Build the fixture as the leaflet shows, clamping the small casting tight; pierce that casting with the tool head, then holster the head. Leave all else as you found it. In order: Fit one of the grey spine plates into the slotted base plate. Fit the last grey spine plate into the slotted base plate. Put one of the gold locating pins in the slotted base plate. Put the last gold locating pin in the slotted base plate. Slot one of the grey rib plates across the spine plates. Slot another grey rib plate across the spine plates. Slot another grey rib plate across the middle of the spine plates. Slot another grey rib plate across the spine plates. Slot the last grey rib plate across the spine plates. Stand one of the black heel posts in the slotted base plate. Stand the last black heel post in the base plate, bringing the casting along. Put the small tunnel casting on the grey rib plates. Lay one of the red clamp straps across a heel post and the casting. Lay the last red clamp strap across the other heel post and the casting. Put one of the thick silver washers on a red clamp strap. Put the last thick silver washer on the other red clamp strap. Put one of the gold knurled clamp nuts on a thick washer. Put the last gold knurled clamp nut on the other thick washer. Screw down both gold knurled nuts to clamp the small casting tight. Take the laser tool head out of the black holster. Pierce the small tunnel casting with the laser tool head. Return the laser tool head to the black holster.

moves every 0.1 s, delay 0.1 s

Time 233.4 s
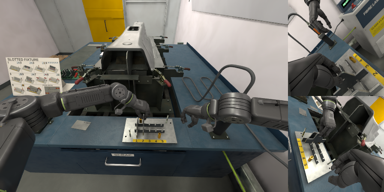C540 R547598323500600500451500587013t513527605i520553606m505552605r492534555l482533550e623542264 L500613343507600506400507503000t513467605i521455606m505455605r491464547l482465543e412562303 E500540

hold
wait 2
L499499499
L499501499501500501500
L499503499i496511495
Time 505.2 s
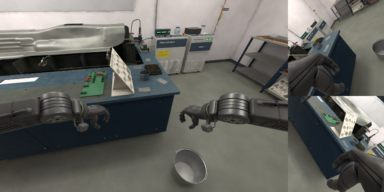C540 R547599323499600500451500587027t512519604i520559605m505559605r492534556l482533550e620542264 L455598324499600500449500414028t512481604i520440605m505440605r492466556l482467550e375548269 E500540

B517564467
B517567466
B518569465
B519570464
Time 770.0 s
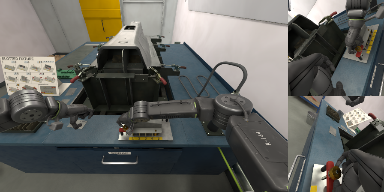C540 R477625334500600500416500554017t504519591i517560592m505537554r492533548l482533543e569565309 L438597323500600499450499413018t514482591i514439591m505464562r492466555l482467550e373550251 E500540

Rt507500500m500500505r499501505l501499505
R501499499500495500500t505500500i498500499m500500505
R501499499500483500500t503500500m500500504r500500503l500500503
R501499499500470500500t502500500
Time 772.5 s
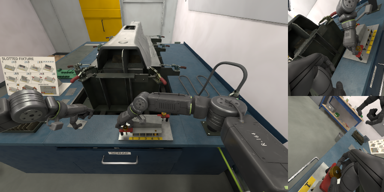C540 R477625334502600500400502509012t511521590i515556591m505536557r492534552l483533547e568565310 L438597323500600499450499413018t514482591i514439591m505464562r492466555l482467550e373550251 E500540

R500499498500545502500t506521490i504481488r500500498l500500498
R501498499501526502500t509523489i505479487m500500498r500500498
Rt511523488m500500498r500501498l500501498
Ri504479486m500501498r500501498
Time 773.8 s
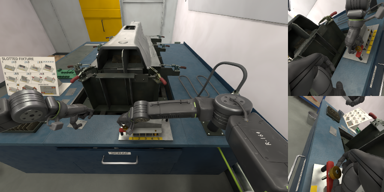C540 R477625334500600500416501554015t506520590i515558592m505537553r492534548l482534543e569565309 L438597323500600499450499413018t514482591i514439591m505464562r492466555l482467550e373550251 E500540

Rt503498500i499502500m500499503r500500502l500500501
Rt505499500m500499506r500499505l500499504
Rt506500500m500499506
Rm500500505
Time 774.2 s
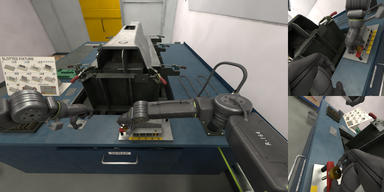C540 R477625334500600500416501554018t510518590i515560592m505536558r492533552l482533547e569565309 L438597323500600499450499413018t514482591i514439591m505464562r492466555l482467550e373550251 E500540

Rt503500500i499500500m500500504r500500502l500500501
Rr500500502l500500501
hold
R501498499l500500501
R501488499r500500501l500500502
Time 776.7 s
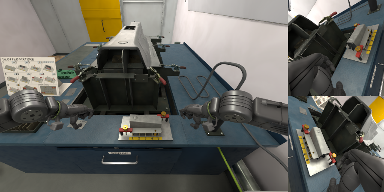C540 R548597323500600500450500587018t513518590i514560592m505536562r492533555l482533550e624553264 L438597324500600499450499413018t514482591i514439591m505464562r492466555l482467550e372550251 E500540

hold
R500499499e499496501 L500498499
R500495499e500492501 L500494499e500496500
R500488499e500486500 L500488499e500489500
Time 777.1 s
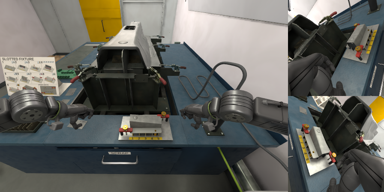C540 R548596323500600500451500587018t513518590i514560592m505536562r492533555l482533550e624552264 L438596324500600499450499413018t514482591i514439591m505464562r492466555l482467550e372550251 E500540

R500480499e500481500 L500480499e500482500
R500474499e500479500 L501474499e500478501
R500474499e500479501 L501474499e500479501
R500476499e500479501 L500476499e500479500
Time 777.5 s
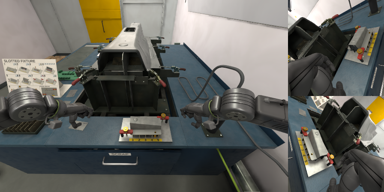C540 R548594323500600500450500587018t513518590i514560592m505536562r492533555l482533550e624551264 L438594324500600499450499413018t514482591i514439591m505464562r492466555l482467550e372549251 E500540

R500478499e500479500 L500479499e499480501
R500477499e500477500 L500477499e500477500
R501479499e500478500 L500479499e500477500
R501480499e500480500 L500480499e500478501
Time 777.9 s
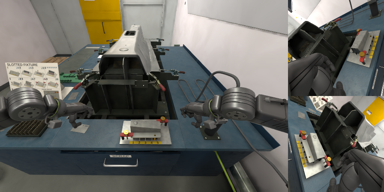C540 R548594323500600500450500587018t513518590i514560592m505536562r492533555l482533550e624551264 L438594324500600499450499413018t514482591i514439591m505464562r492466555l482467550e372549251 E500540

R500479499e500480500 L500479499e499479501
R500476499e500477501 L500476499e500476500
R500474499e500475501 L500474499e500475500
R500476499e500476500 L500476499e500475501
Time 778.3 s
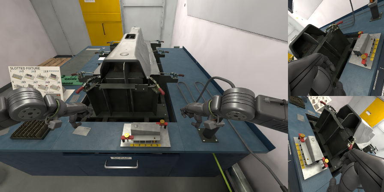C540 R548595323500600500450500587018t513518590i514560592m505536562r492533555l482533550e624552264 L438595324500600499450499413018t514482591i514439591m505464562r492466555l482467550e372550251 E500540

R500477499e500477500 L501476499e500476501
R500479499e500479500 L500479499e500478501
R500478499e500479500 L500478499e499480501
R500477499e500477500 L500477499e500477500
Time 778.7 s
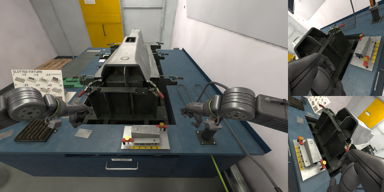C540 R548594323500600500450500587018t513518590i514560592m505536562r492533555l482533550e624551264 L438594324500600499450499413018t514482591i514439591m505464562r492466555l482467550e372550251 E500540

R500477499e500477500 L500477498e500476501
R500481499e500478500 L500481498e500476500
R501487499e500484500 L500488499e500482501
hold
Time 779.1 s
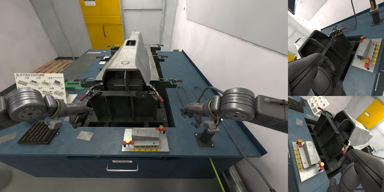C540 R548595323500600500450500587018t513518590i514560592m505536562r492533555l482533550e624551264 L438596324500600499450499413018t514482591i514439591m505464562r492466555l482467550e372549251 E500540

R500498499 L501498499
hold
hold
L500498499
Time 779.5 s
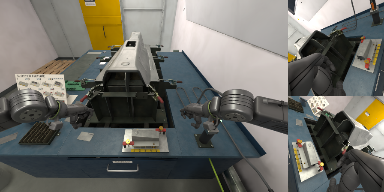C540 R548596323500600500451500587018t513518590i514560592m505536562r492533555l482533550e624552264 L438596323500600499450499413018t514482591i514439591m505464562r492466555l482467550e372549251 E500540

hold
Ri500501500
Rt501498504i500504505m500500505r500500501
Rt501490511i500513512m499503519r499499514l501498506
Rt500480513i501522512m498522536r498512535l501502525
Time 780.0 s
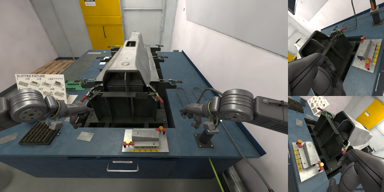C540 R548596323500600500450500587023t514515595i513566598m505536569r492532559l482532551e624552264 L438596324500600499450499413018t514482591i514439591m505464562r492466555l482467550e372549251 E500540

Rt500476508i503522506m498543536r498537545l497524539
Rt499482502i504512501m499549522r498557530l493549531
Ri503506499m500530506r500541512l493551511
Rt499496499m500515500r500522500l498530497
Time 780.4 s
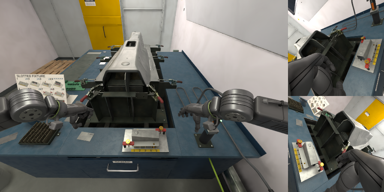C540 R548596323500600500450500587080t513491603i517587604m503584606r489582604l476575591e624552264 L438596324500600499450499413018t514482591i514439591m505464562r492466555l482467550e372549251 E500540

Rr500508498l501511495
Rr500505499l501505497
R500500498500500501500l500504498
R497502497499500504500m500501500
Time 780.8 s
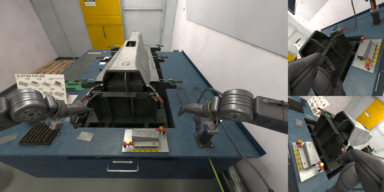C540 R548596323500600500450500587080t513490603i518589604m503589605r490590602l477587586e624552264 L438596324500600499450499413018t514482591i514439591m505464562r492466555l482467550e372549251 E500540

R493506496497500508500
R489510494495501514500
R485514492494501520500e504514491 Le499500501
R482515490493503526500e505517486
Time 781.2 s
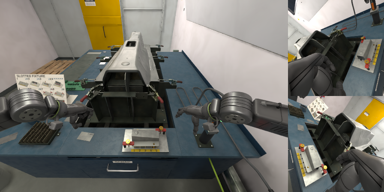C540 R544599321486599495451498587080t513489603i518589604m503590605r490590602l476588586e625554262 L438596324500600499450499413018t514482591i514439591m505464562r492466555l482467550e372550251 E500540

R482515489491505531500e506519482
R485513490491508536500e506517478
R490511493491512539500e506516475
R498508496491516540500e506513472
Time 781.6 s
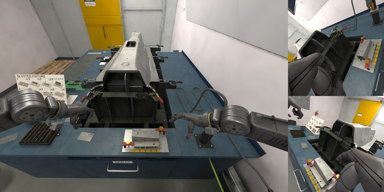C540 R537604318449585488461489591080t513489603i518589604m503590605r490590602l476588586e627561255 L438596324500600499450499413018t514482591i514439591m505464562r492466555l482467550e372550251 E500540

R508506499492521540500e505509471
R519506502494525538500e504502471
R530506504496528535500e505496473
R541507505497530532500e504492476
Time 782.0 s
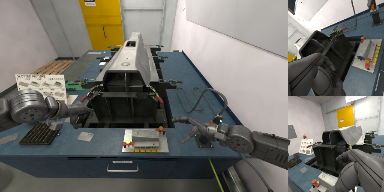C540 R540605319415553501493485599080t513489603i518589604m503590605r490590602l476588586e629562246 L438596324500600499450499413018t514482591i514439591m505464562r492466555l482467550e372550251 E500540

R550508504499532527500
R556508502500532523500
R558509499501531518500
R557508496503528514500
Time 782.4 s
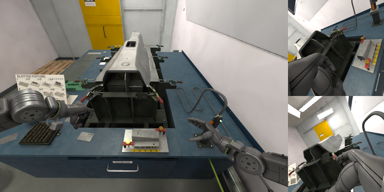C540 R558607321410527534533490594080t513489603i518589604m503590605r490590602l476588586e630558238 L438596324500600499450499413018t514482591i514439591m505464562r492466555l482467550e372550251 E500540

R552507493503525510500
R546505491504522507500
R538503491503518504500
R530502492503514503500e499483512 Le500500499
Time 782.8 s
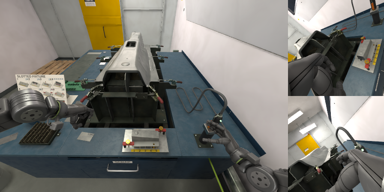C540 R575609320421516559558490581080t513489603i518589604m503590605r490590602l476588586e630555234 L438596324500600499450499413018t514482591i514439591m505464562r492466555l482467550e372550252 E500540

R520501494502509502500
R511501496502506501500
R505501498501503501500
hold
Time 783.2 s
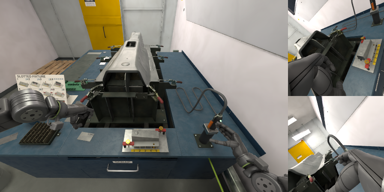C540 R581609319426514565565489576080t513489603i518589604m503590605r490590602l476588586e630551238 L438597324500600499450499413018t514482591i514439591m505464562r492466555l482467550e372550251 E500540

hold
hold
R499500498
Rt500502501i500499501m500499500r500499500
R507503501501501501500t500506502i500494502m500495500r500495500l500497502
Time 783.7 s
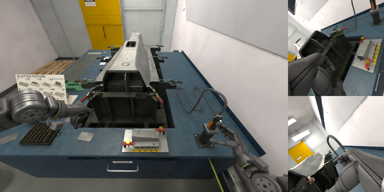C540 R581609319426514565565489576080t513489603i518589604m503590605r490590602l476588586e629551238 L438596324500600499450499413018t514482591i514439591m505464562r492466555l482467550e372550252 E500540

R519507504503502503500
R534513507505504506500m500496500r500496500
R546518510507505508500t500510502i500496501m500499500l500498501
R552522514509505509500t500501500i500500499m500499500
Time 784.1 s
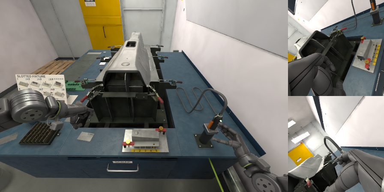C540 R586611320427510567566489574077t513495605i518584606m503585605r490585602l476585587e630553238 L438597324500600499450499413018t514482591i514439591m505464562r492466555l482467550e372550252 E500540

R552523518510503511500t500507501i500497500m500498500
R545523523511501512500t500513501i500493501m500495500
R537522527511499512500t500496499i500502500m500499500
R529520527511497511500m500501500
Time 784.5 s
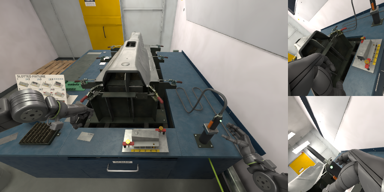C540 R605619327428490569570490571061t513506606i517578606m503582605r490585602l476584588e628571239 L438596324500600499450499413018t514482591i514439591m505464562r492466555l482467550e372550251 E500540

R522517526509496510500
R514512519506497508500
R507506511
hold
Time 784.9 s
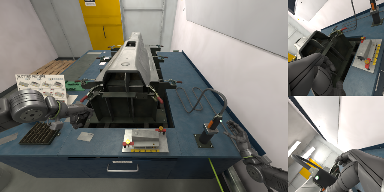C540 R612624335427475564567490573075t513496605i518583606m503583605r490585602l476584588e623584243 L438596324500600499450499413018t514482591i514439591m505464562r492466555l482467550e372550251 E500540

R500500500
hold
hold
R500499499501500500500
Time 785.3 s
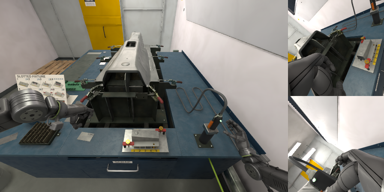C540 R613624336428475564568490573075t513495605i518583606m503583605r490585602l476584588e623585244 L438596324500600499450499413018t514482591i514439591m505464562r492466555l482467550e372550251 E500540

hold
R496498502500497499500
R490496506500493498500
R484495510500489497500
